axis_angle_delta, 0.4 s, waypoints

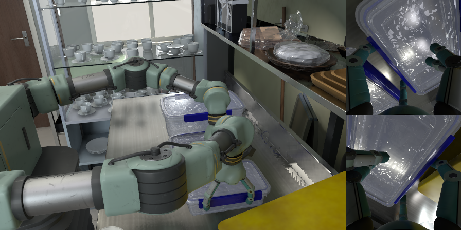R 610 17 70, 0 23 -97, 0 -97 -23, 124, tips 0 -70 147, 60 35 147, -61 35 146. L 634 140 71, 0 -24 -97, 1 -97 24, 124, tips 0 70 147, 61 -35 146, -61 -35 147. Base. Camera 398 -625 645, 11 90 -43, 99 -14 -5

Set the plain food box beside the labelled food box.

right position: -0.2 -0.8 0.0; rotation: 0.80 -0.06 0.60 0.5; gripper: 11.6; index: -0.3 -0.8 0.1; middle: 0.3 -0.7 0.1
left position: -0.1 0.8 0.0; rotation: -0.99 0.08 0.15 0.5; gripper: 11.7; index: -0.3 0.4 0.1; middle: 0.2 0.9 0.1
base: 0.0 0.0 0.0
